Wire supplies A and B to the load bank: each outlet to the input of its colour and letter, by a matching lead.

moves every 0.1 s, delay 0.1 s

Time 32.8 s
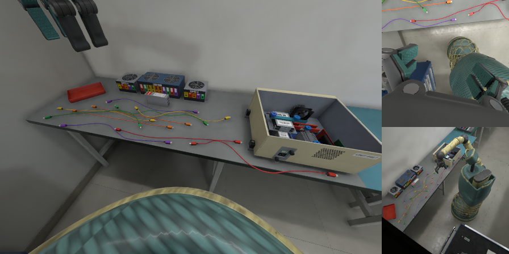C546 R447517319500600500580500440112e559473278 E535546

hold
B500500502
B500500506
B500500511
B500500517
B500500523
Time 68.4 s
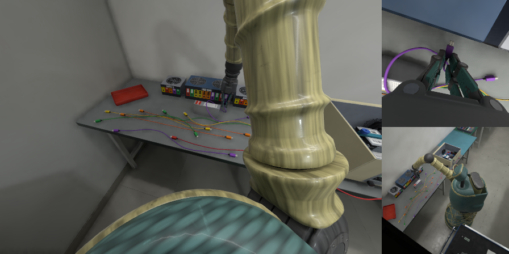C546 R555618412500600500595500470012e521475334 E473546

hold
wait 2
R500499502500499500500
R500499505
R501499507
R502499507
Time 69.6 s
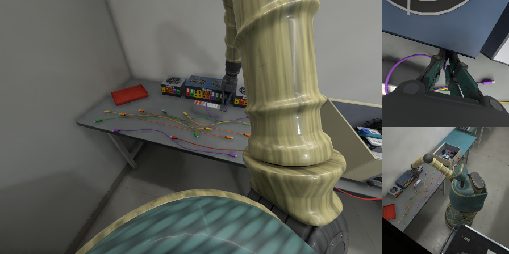C546 R556618417500600499595500470012e523477338 E473546

hold
hold
R500499500
R500499499
hold
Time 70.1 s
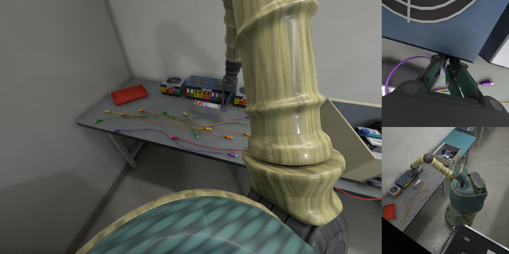C546 R556618418500600499595500470012e523477338 E473546

hold
R500499499501500500516
hold
hold
hold
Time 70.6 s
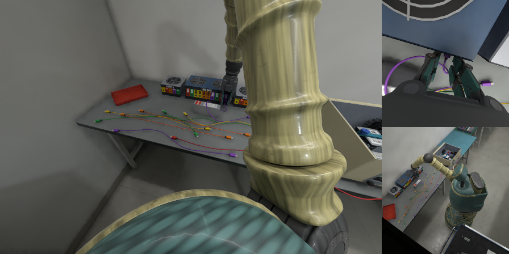C546 R556618417500600500596501470029e523477338 E473546

R499496500
R500490499
R499480496
R497468491500501499500
R503468484500508499500e486486475
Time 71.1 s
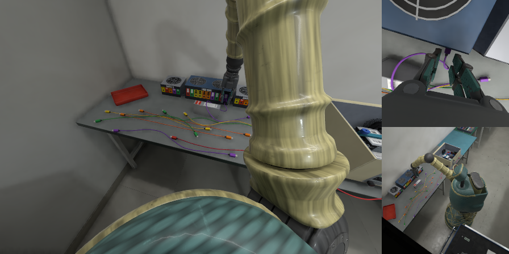C546 R556609415500600500595500470028e521472331 E473546

R514479478500520500500e485492482
R522494478499528500500
R526505480499531500500
R526511481499531500500
R527511481500531500500
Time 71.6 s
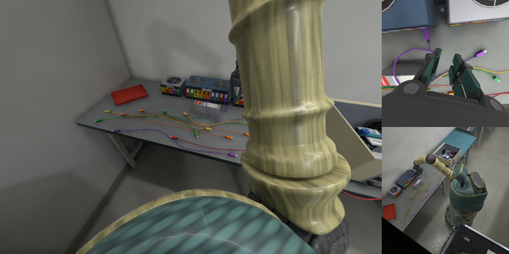C546 R566606405500600500574500432028e516471327 E473546

R529513480500530499500
R531516477499529499500
R530517477500524500500e504508513
R526517478500516500500e509505511
R519514482500508499500
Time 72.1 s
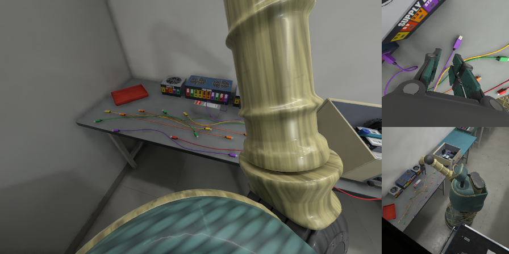C546 R582614393499600501531501405028e516475332 E473546

R512509489
R506505494
R502502498499500500500
hold
hold
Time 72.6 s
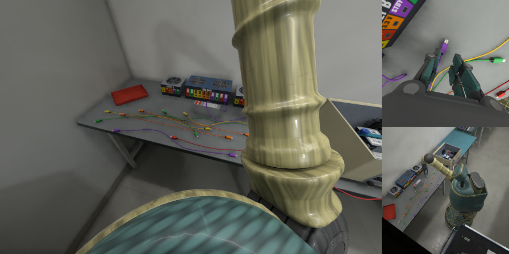C546 R586618389500600500526500404028e521475335 E473546

hold
hold
hold
R498503502501501499500
R497507503501501498500
R497513504501501498500
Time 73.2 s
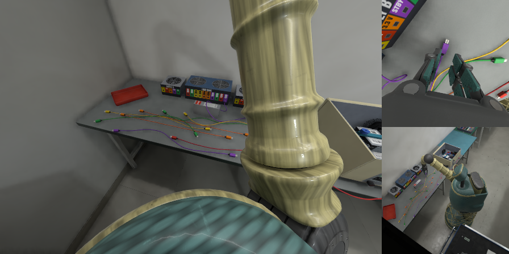C546 R586620390501600501525500403028e519476336 E473546

R497517505501502498500
R499515503
R499509501
R499503500
hold
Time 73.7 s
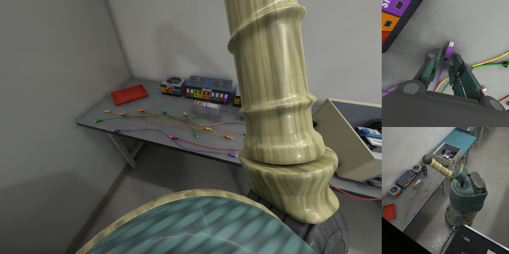C546 R585626391503600501524500403028e520479340 E473546

hold
hold
R500500499500500500471
hold
hold
hold
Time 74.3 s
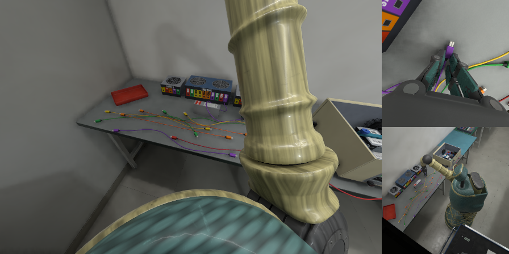C546 R585626391503600501524500403013e520479340 E473546

hold
hold
R500496500
R500490500
R503481502
R507470505500499500500
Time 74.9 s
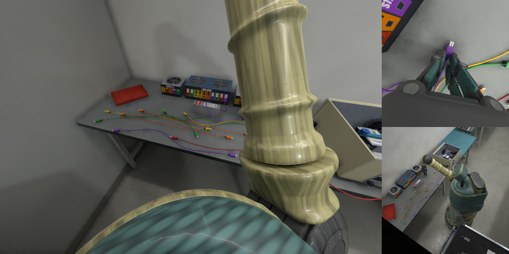C546 R585624391503600501524500403012e519479339 E473546

R510468507499491501500
R509477506499480502500e517487489
R507487505499472503500
R505493503498470503500
R503496502498470503500
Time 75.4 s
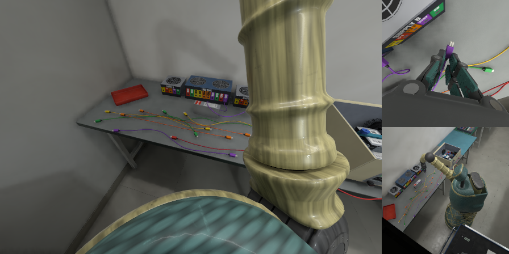C546 R589611394500600500549500413012e525472332 E473546

R502499502498470503500
R503501503497470502500
R503503505497471502500
R503508508498475501500e520504508
R504513512499481501500
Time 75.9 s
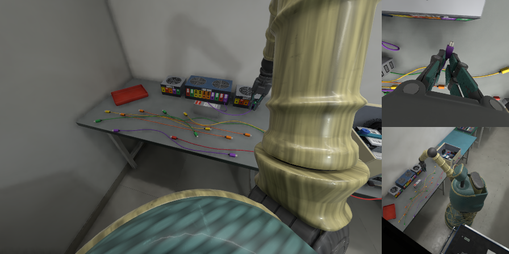C546 R591611396497600494588500453012e542469331 E473546

R504514512499489500500
R503512509499495500500
R501507505500499500500
hold
hold
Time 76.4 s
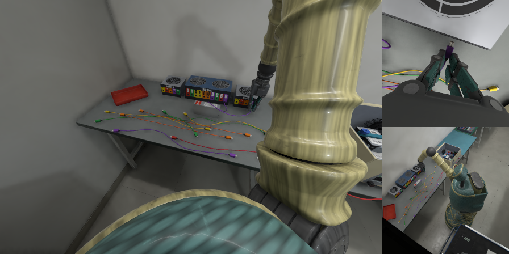C546 R593618401498600491596500471012e548473337 E473546

hold
hold
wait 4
R501499502
R501499505500499500500
R502499507
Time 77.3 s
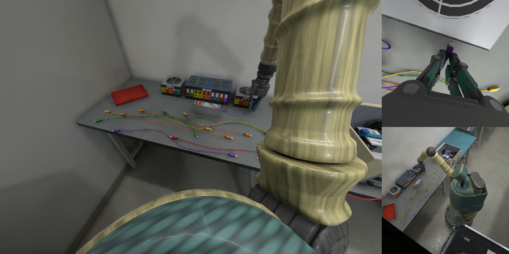C546 R593618402498600492596500471012e548473337 E473546

R502500507
R502500507
R502499507501500500500
R502499507
R502499508
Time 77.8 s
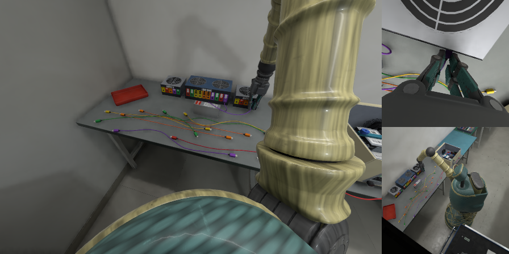C546 R595618405497600491596500471012e549475339 E473546

hold
hold
R500499501
R500499500
R500499499
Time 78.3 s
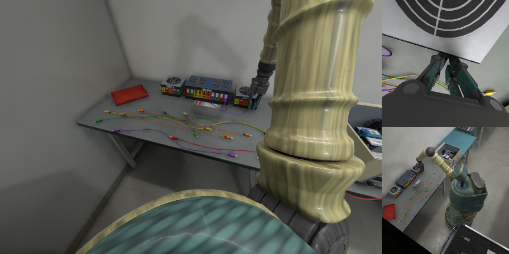C546 R595618406497600492596500471012e549476340 E473546

hold
hold
R499499500500500500516
hold
hold
hold
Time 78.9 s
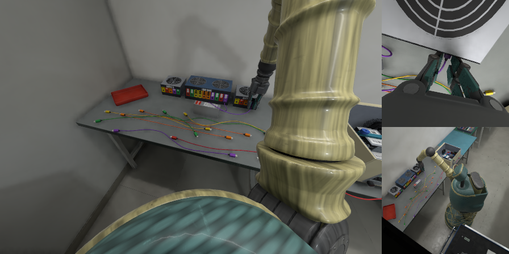C546 R595618406497600492596500471029e549475339 E473546

R500496499
R500490499
R498479494
R495467487
R484463483501495500500
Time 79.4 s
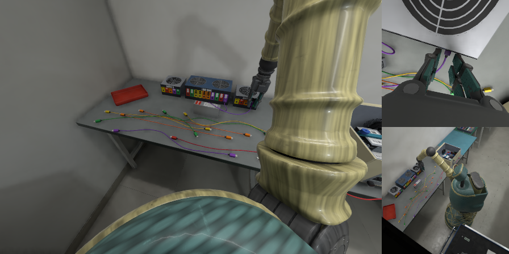C546 R594613405497600492596500472028e548473336 E473546

R466469484501486500500e477479466
R451480489501479499500e475483470
R443491496502475499500e480487476
R440497499503472501500e486490480
R440499499502472501500e490493483
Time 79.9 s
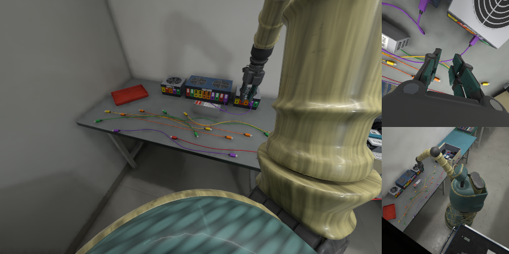C546 R575599399501600495600499500028e538462320 E473546

R440499500502472501500e492494485
R441500500503473502500e495495489
R447501501502478502500
R456502504501486502500
R468504505501493501500
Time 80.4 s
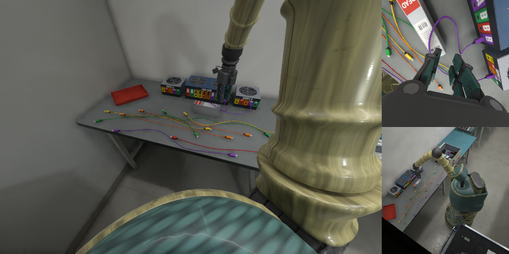C546 R541599400501600500587499550028e530460313 E473546

R481504505
R490503503
R496501501500500501500
hold
hold
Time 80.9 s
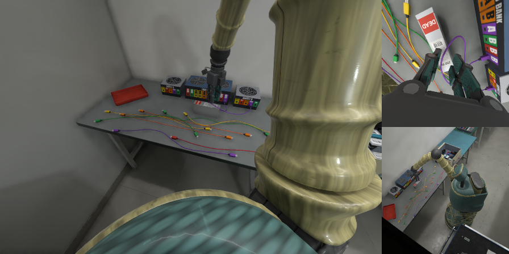C546 R533601402501600500585499553028e528461314 E473546

hold
hold
R499504499500501500495
R497508498500502500500
R496513498499503500500
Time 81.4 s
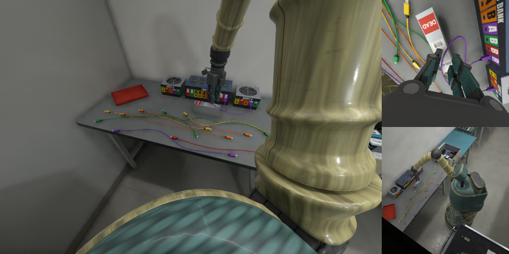C546 R533602401500600500585500552024e528461314 E473546

R497516498
R498513499500501500500
R500508499
R500504499
hold
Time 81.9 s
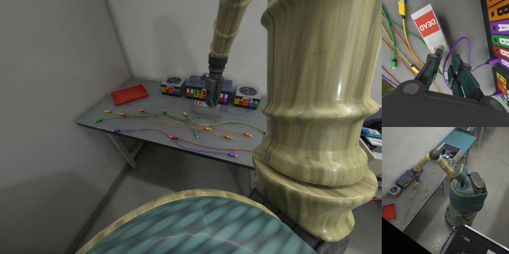C546 R532609401500600499587500550023e527463319 E473546

hold
hold
hold
R500500500500500500476
hold
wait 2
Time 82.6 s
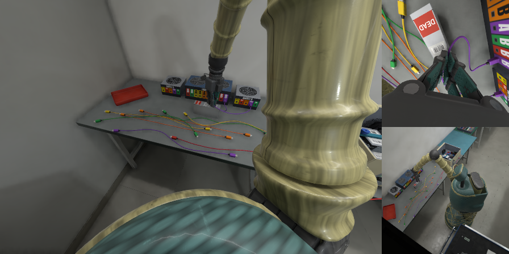C546 R532609401500600500587500550003e527463319 E473546

hold
hold
R500499499
R500495499
R502490499500499500500
R513490495501496500500
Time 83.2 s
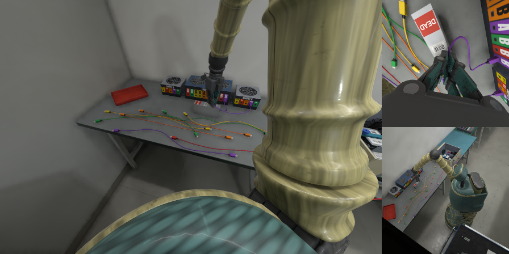C546 R532607401500600500586500550003e527463318 E473546

R525493490501492500500
R533497487500489501500
R536499486500487500500
R536501486500487500500
R535501485500487499500
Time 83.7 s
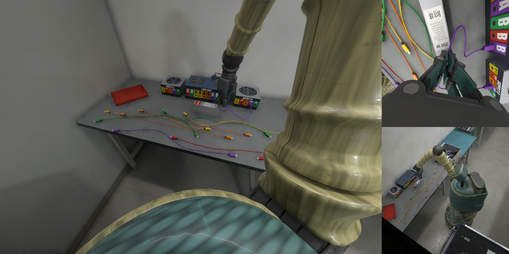C546 R547605394499600500576500565003e541459313 E473546

R534505483500486499500e528497493
R531508480500486500500e528498493
R523514476500485500500e527500495
R517519473500483499500
R510523472500483499500
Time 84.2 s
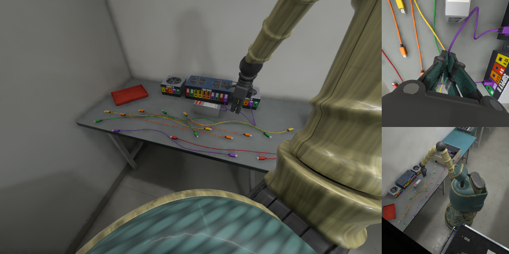C546 R563610383499600501555500584003e559458309 E473546

R506525472500484500500
R505523474500486500500
R505520477500488500500
R503514483500491499500
R501509488500494500500
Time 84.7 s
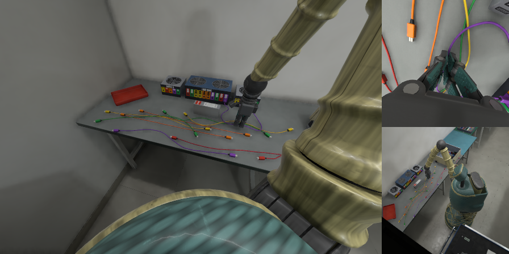C546 R567623369499600500530500595003e568460311 E473546

R500504494500497500500
hold
hold
hold
hold
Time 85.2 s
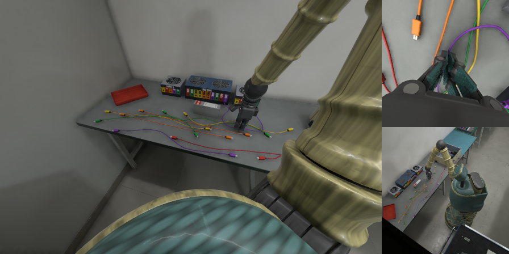C546 R567624367500600500527500596003e569460311 E473546

R500500500500500500525
hold
hold
hold
R500499500
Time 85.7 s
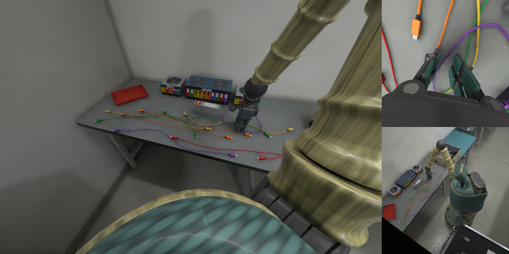C546 R567625367500600500527500596028e569460311 E473546

R500494499
R499487497
R492480490500502500500
R482476485500504500500
R467477497500509500500e467488481
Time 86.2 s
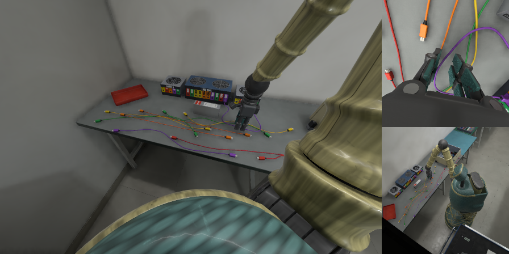C546 R565618365500600501529500596028e568457305 E473546

R454481514499514500500e455494497
R449485526499517500500e454499505
R449486528499518500500e455501506
R449485527500518500500
R448486528500517501500
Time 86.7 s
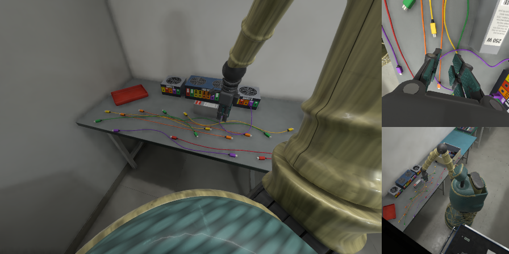C546 R540608374501600500554500584028e545454302 E473546

R448486529500517501500
R450487529500518501500
R449490528500516501500
R449495526500514501500
R457504522500510500500
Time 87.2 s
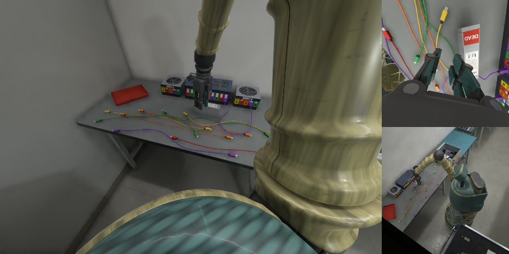C546 R512601390500600500577500563028e521458305 E473546

R467510517501505500500e472514513
R477510511501502501500e483510510
R486507506
R494504502
hold
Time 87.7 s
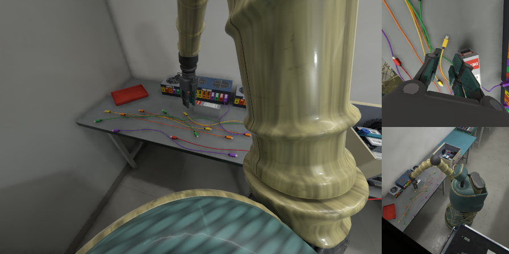C546 R498605396500600500582500557028e508464310 E473546

hold
hold
hold
R500501500
R499503499
R498504499500501500500
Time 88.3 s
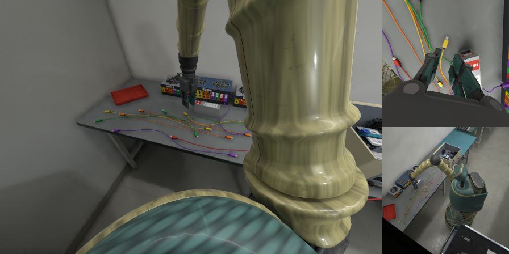C546 R498606396500600500582500557028e508464310 E473546

R498505499
R499505499
R499506499
R499506499
R499505499
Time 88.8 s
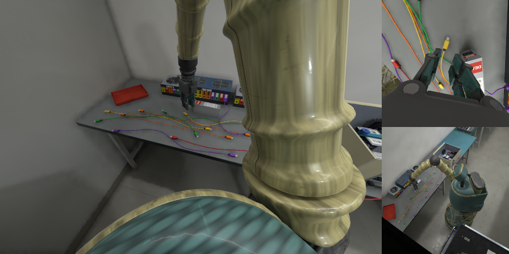C546 R498609396500600500582500557028e507465312 E473546

R499505499500501500500
R499505499
R498505500
R498505500
R499505499
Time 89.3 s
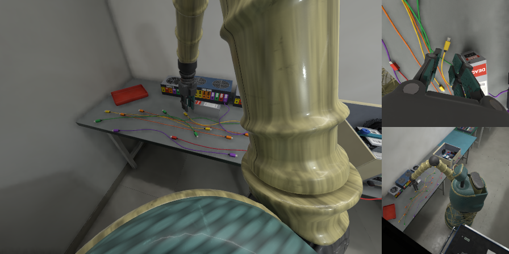C546 R497612396500600500583500556028e506466314 E473546

R500505499
R500505499
R499506500
R499506500
R500505500
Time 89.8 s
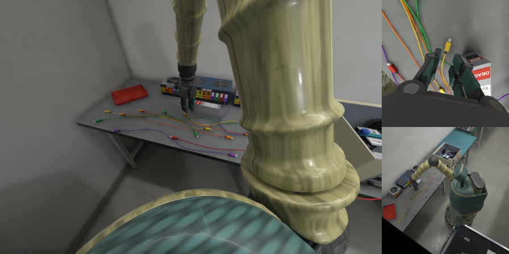C546 R497615396500600500583500556028e506467316 E473546

R500505499
R500505499
R500505500
R500505500
R500506500
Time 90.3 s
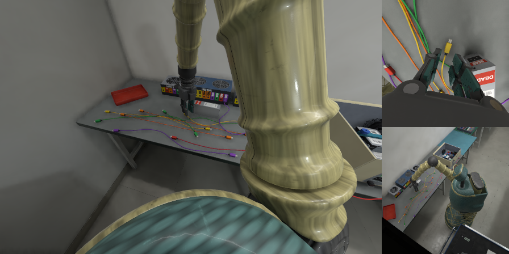C546 R497618395500600500583500556028e506468318 E473546

R500506500
R500505500
R500505500
R500505499
R500506499
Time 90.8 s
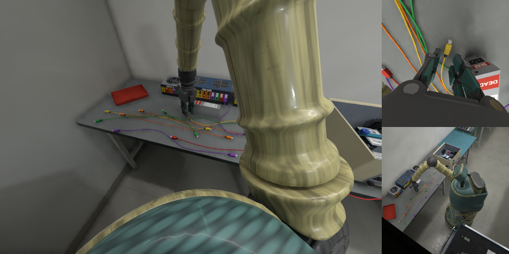C546 R497621396500600500583500556028e505470320 E473546

R500505500
R500505500
R499505500
R499506500
R500506500
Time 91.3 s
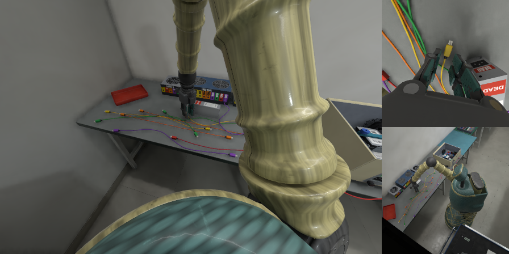C546 R497624396500600500583500556028e505471322 E473546

R500505499
R500503499
hold
R500500500
hold
R500500500500500500471
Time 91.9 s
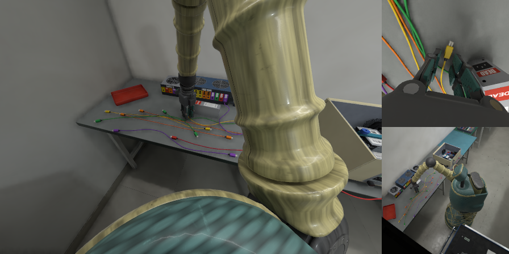C546 R497626395500600500583500556028e505472323 E473546

hold
hold
hold
hold
R500495500
